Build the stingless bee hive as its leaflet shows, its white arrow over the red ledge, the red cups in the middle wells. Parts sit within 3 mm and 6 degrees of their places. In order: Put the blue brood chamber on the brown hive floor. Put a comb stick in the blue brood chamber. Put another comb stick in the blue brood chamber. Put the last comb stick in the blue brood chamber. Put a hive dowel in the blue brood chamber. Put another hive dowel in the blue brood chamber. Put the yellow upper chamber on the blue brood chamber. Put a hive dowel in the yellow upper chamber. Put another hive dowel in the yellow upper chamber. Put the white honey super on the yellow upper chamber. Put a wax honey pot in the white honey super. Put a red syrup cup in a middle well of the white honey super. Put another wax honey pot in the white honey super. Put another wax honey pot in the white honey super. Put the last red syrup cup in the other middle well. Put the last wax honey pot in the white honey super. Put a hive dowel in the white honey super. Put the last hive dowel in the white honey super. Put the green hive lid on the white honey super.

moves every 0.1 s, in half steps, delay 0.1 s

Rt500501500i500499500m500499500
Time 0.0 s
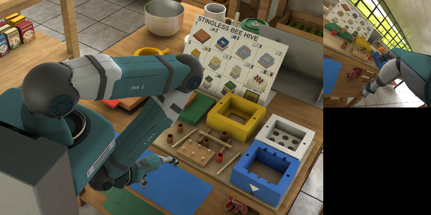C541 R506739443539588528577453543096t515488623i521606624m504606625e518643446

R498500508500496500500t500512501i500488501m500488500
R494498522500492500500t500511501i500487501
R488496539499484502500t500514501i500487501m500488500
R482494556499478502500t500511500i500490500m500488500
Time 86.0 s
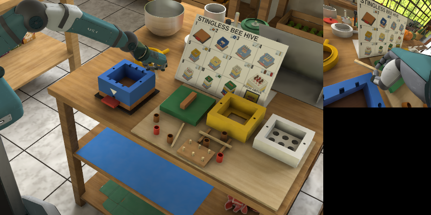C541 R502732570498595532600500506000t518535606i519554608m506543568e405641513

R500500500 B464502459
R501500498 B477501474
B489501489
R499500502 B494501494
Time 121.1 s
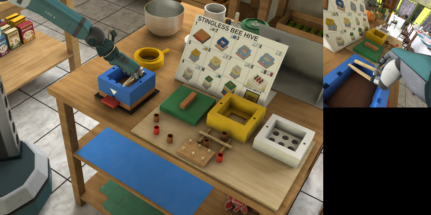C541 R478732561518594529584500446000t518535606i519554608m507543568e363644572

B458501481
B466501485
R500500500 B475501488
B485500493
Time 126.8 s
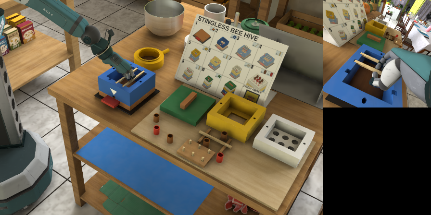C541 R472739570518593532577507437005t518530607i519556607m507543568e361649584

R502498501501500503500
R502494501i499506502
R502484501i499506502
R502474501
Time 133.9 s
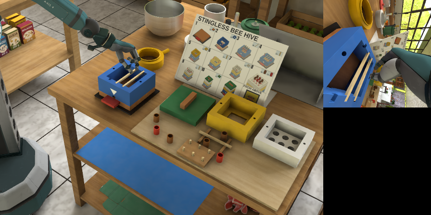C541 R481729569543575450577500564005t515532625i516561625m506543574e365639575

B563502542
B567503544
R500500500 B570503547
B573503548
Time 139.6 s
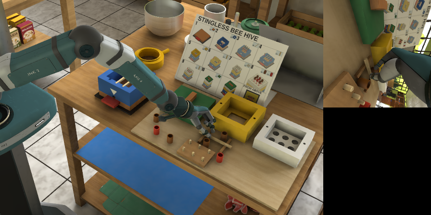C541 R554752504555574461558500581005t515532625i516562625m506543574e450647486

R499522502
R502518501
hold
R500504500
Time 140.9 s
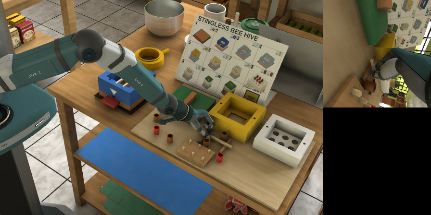C541 R554756504555574461558500581000t515539625i516557626m506543573e451650486

Rm500500497
Rm500500497
Rm500500497
Rm500500497
hold
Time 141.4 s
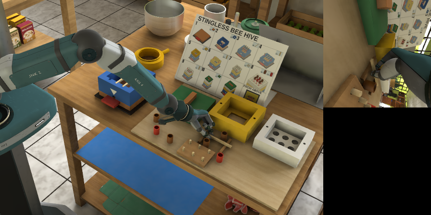C541 R554756504555574461558500581000t515539624i516557626m506544569e451650486

R498496499m500500497
R498492499
R500484500
R500478500m500500497
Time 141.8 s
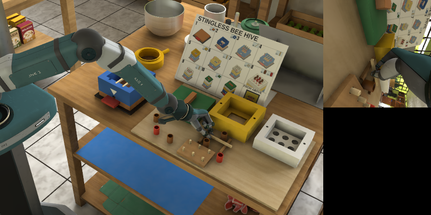C541 R554754504555574461558500581000t515539625i516557626m506544566e451649486

R499470502
R495462506
R485460517500498500500m500501499
R474466532500494500500
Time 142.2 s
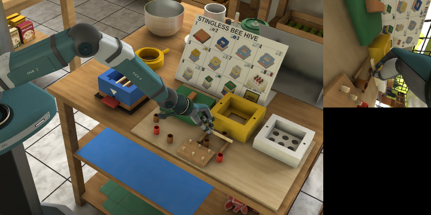C541 R552747506555574462557500582000t515539624i516557626m506544563e448644486

R460468550500490500500
R448470566500488500500
R439470579500486500500
R434472586500484500500
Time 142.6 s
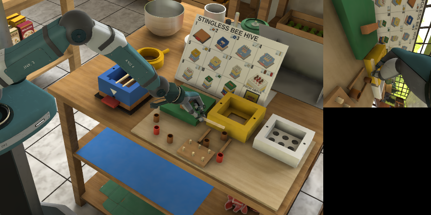C541 R543741519558574466550500586000t515539624i516557626m506545563e442635491

R433474588500482500500
R431476587500482500500
R430478589499482502500
R430478590499482502500
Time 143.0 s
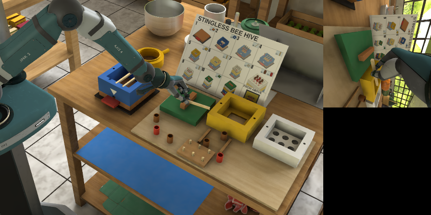C541 R529736537562574474539500592000t515539624i516557626m506545563e435628498

R431478591500482500500
R432480589500482500500
R430480589500480500500
R430480590500480500500
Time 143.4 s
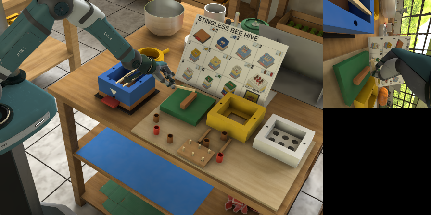C541 R515732555565574483526500597000t515539624i516557626m506545563e427624503

R429482592500480500500
R429486592499480502500
R430490590500480500500
R430494590502480501500
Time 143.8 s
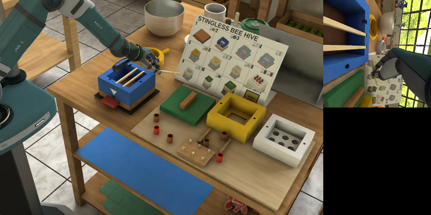C541 R501728573567574492512500599000t515539624i516557626m506545563e420622509

R429498592502480501500t502511496
R429500592500480500500
R432500585500482500500
R438500577502484501500
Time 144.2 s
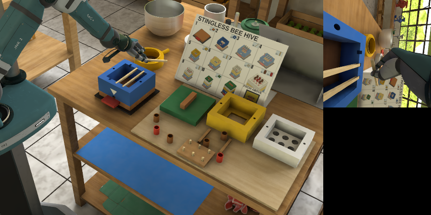C541 R487728592567574501498500600000t515539624i516557626m506545563e415623516

R448500566502486501500
R457498557500488500500
R466500543500492500500
R474500530500494500500
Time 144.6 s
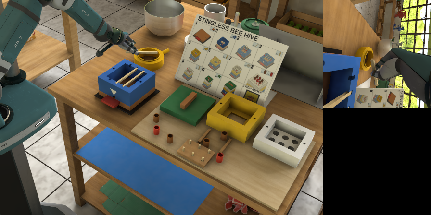C541 R478728603567574506490500600000t515539624i516557626m506545563e412625521

R482500518
R491498509500498500500
hold
hold
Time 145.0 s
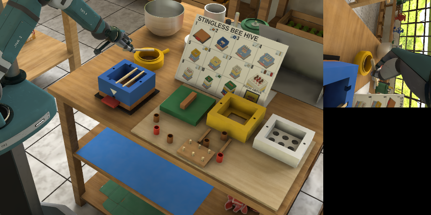C541 R476728606567574508488500599000t515539624i516557626m506545563e411625522

hold
B502500500
B507500500
B515500501
B524500501
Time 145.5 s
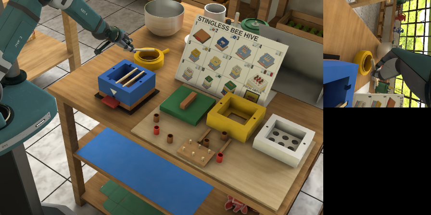C541 R478728605567574508488500599000t515539624i516557626m506545563e413625520

B533500502
B540500502
B547500503
B553500503
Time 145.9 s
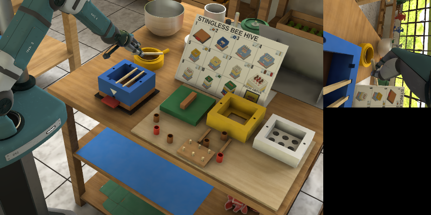C541 R490728596567574508487500599000t515539624i516557626m506545563e425625511

B560500504
R501500498 B565500504
B568500505
B571500505
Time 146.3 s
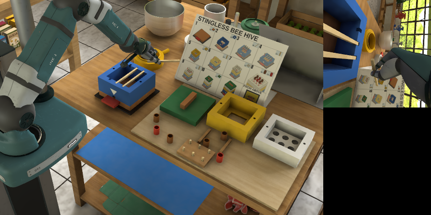C541 R509728581567574509486500599000t515539624i516557626m506545563e446625496

B573500506
B575500506
B576501506
B575501506
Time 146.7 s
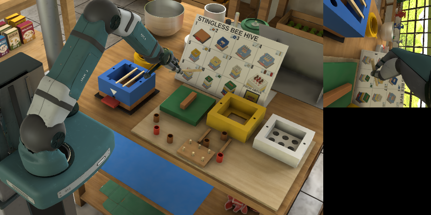C541 R532728565566574510485500599000t515539624i516557626m506545563e470625479

B572500504
B569500503
B566500505
B561500505
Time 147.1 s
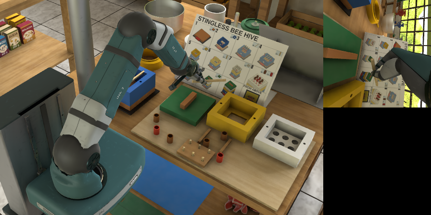C541 R554728550566574511483500599000t515539624i516557626m506545563e493625463

B555500504
B549500504
B543500504
B535500503
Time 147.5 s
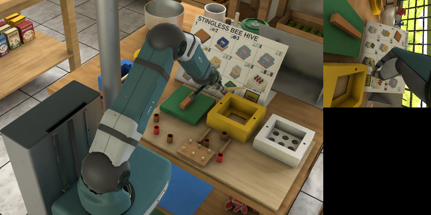C541 R570728539566574512482500598000t515539624i516557626m506545563e509625451

B527500502
B519500501
B510500501
B503500503
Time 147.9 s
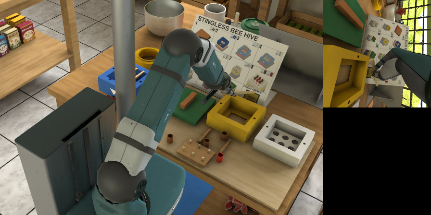C541 R576728535566574512482500598000t515539624i516557626m506545563e516625447

B501500510
B503500522
R500500500 B505500535
B507500546
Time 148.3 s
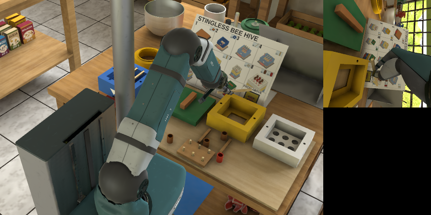C541 R569728540565574516476500597000t515539624i516557626m506545563e515625448

R497500501 B508501556
B510501565
R498498499 B511501571
B511501576
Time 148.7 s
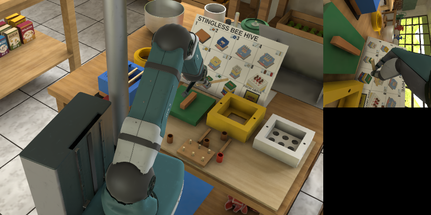C541 R546728553561574527459500591000t515539624i516557626m506545563e508625454

B512501580
R497500501 B512501583
B512501583
B512501580
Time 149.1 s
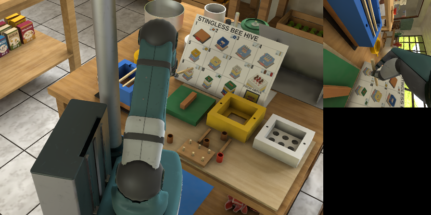C541 R512728565553574541439500579000t515539624i516557626m506545563e499625459

B512501576
B510501570
B509501563
B508501554
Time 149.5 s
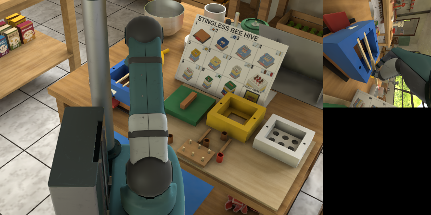C541 R481728568544574551424500565000t515539624i516557626m506545563e490625462

R501500498 B507501544
R503500499 B505501533
B503500520
R502500501 B501500509
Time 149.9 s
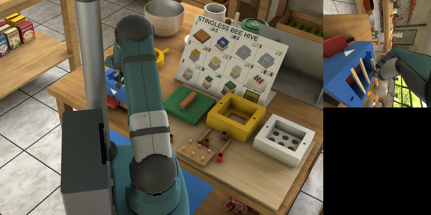C541 R466728567539574555418500557000t515539624i516557626m506545563e486625462

hold
Rt503510496
hold
hold
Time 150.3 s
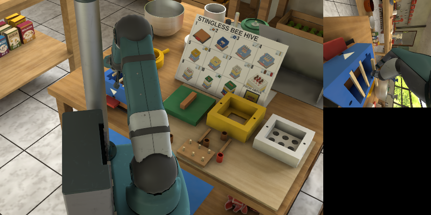C541 R466728567539574555418500557000t516539624i516557625m506545563e486625462

hold
R492502507503498499500
R481504515504494497500
R479512516504494495500
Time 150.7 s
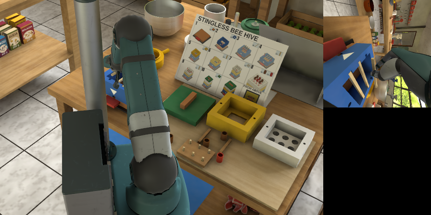C541 R464729568538573557417500556000t517539624i516557625m506545563e485627463

R482520514504494495500
R489522508t500511497
R495520502
R497510501502500501500
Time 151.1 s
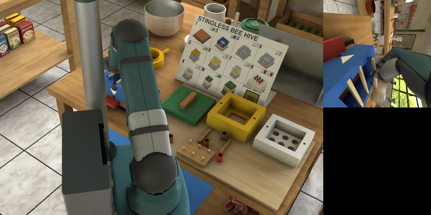C541 R462733571538571559416501554000t516539624i516557625m506545563e483630466

R498504499
hold
hold
hold
R501502498501502503500
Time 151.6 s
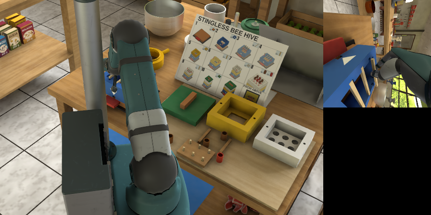C541 R462733571538571560416500554000t516539625i516557625m506545563e483631466

R501504498500504504500
R501508498
R500508500
R500508500502500501500
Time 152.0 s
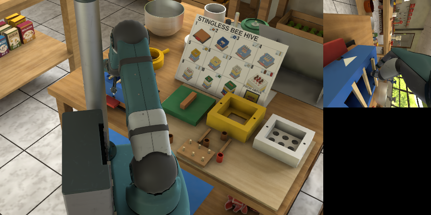C541 R462735570537572559416498555000t516539625i516557625m506545563e483631467

R500508500
R501508498
R500508500
hold
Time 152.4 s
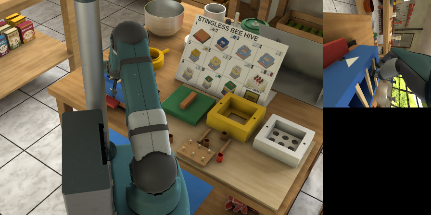C541 R462736570537571559416498555000t516539625i516557625m506545563e483632467

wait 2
R501498498t501508497i501492497
R504498497t500503499i500497499
R504494497t500499500i500501500
R501488498t500497500i500503500
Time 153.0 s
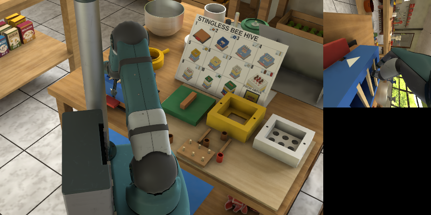C541 R462736570537571559417498555000t516539624i516558626m506545563e483632467

R500478500t500495500i500504500
R500470500
R500462500t500496500i500501500m500500502
R501458498m500500504
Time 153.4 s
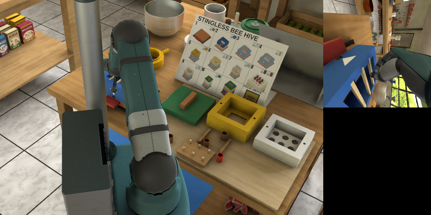C541 R462732570537571559416498555004t516534624i516562626m506545563e484629465

R500450500m500499504
R500446500t499499500i499499500m500499507
R500446500
R500454500m500501504
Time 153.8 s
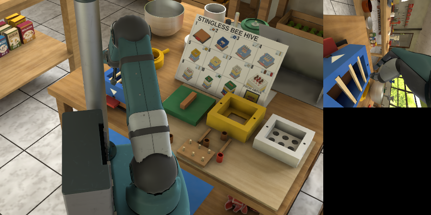C541 R462721570537571559416498555005t515532624i516561626m506543569e485623460

R503466499m500500502
R502476501m500500502
hold
R500496500m500500502
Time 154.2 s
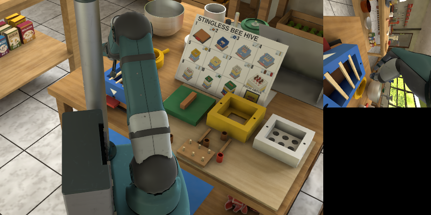C541 R462715570537571559417498555005t515532624i515561626m507544573e486621458

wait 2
Rt500499500i500502500
Rt500490502i499513502
Rt500474502i499528502
Rt501466500i499535499
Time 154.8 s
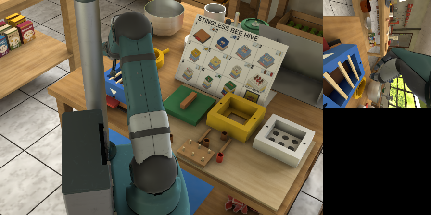C541 R462715570537571559417498555014t515527626i515568627m507544574e486621458

Rt501467497i501532496
Rt500477496
hold
hold
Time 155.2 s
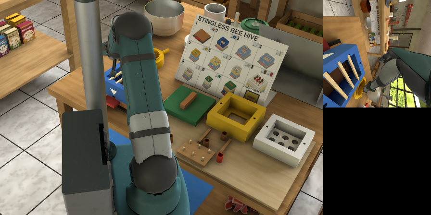C541 R462715570537571559417498555069t515491624i515605624m507544574e486621458

hold
hold
R511502492500502500500t500515501i500489501
R523506480499504502500t500517499
R539512466496508503500t500515497i500487500
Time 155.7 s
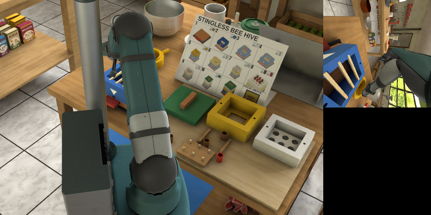C541 R463715569537571559417497556061t515495624i515599625m507544574e486620457

R552518456496510505500t500511491i500487489
R568522446494516508500t501512484i500486484
R576524439492522512500t501511486i501489484
R580522436490526515500t501511491i501490492
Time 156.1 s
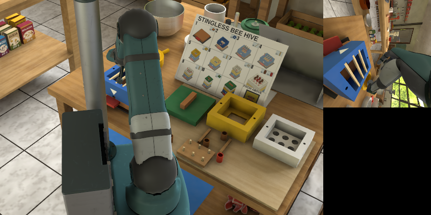C541 R475719559539575553423496563034t516513612i516580613m507544574e491616453

R579524438489528517500t500510497i501489498
R576522444489530519500t501512499i501488500
R572520448489530519500i501495500
R568518451489530519500i501495500
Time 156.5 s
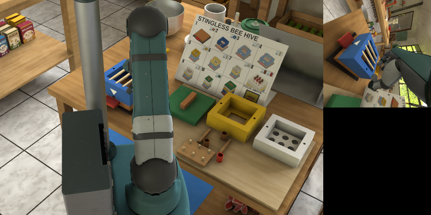C541 R490724547538584540437492577015t517526607i517567608m507544574e497612450

R565518454489530519500t501503500
R561518456490530520500t499493500i500496499m500500499
R561518456490532520500t500497500i500498499m499500500
R559516457490532520500i500498499
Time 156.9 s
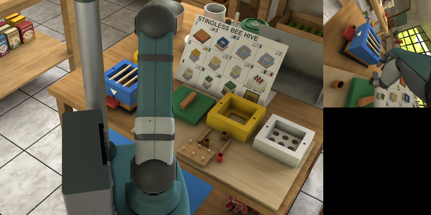C541 R502728536532591526457490590012t517527606i518564608m507544574e501610447

R559516457491532518500t500504499i500497499m500500499
R559516457492532516500t500501500i500499500m501500500
R559516457494532517500t500502499i500498499m500500499
R559516457494532517500t500502501i499502501m500500501
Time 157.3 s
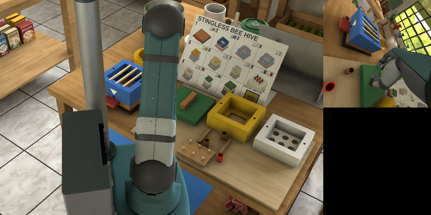C541 R513732527524596514480491597010t517528606i518562607m507544573e506609445

R559516457494532517500
R559518455494532517500
R562518455495534515500t500501500
R564520451496534513500
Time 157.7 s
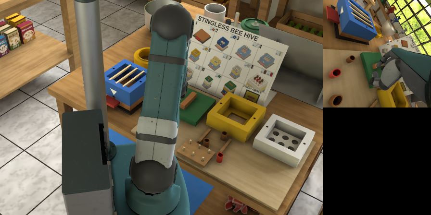C541 R524736518514599506504494600009t517530607i518564608m506544574e511608443

R565520449496534513500
R567520448497534512500
R568520446499534511500
R567520448498530508500
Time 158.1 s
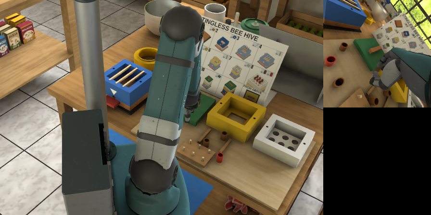C541 R536740508505600501528497596008t517530607i518564608m506544574e517609442

R562520450499526506500
R554518457498522504500
R544518464499516502500
R533516474500510500500
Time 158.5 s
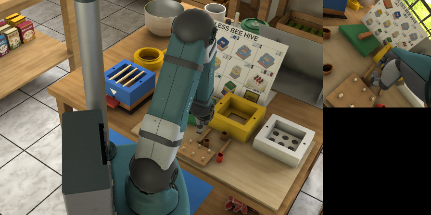C541 R547744499500600500545500589008t517530607i518564608m506544574e523610442

R521514484500506500500
R513508491500504500500
hold
hold
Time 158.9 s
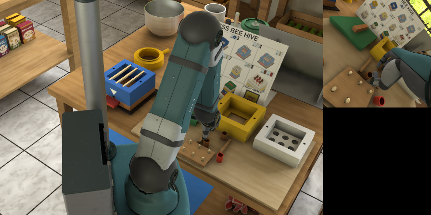C541 R551746496500600500549500587008t517530607i518564608m506544574e525611442

hold
R500500500
B491500493
B476500481
B460501467
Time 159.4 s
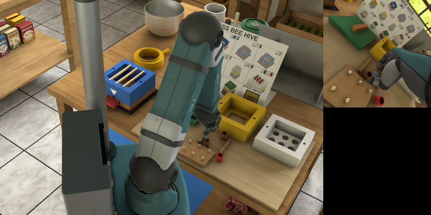C541 R551747495500600500550500586008t517530607i518564608m506544574e522611441

R495498497 B450502459
B447502457
R503500499 B451502462
B463501470
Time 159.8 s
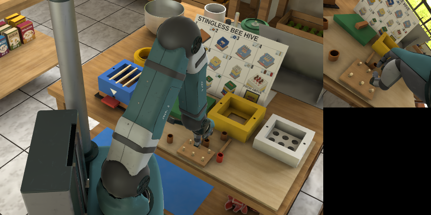C541 R541746484500600500560500580008t517530607i518564608m506544574e507611433

B479500483
R502502501
hold
hold
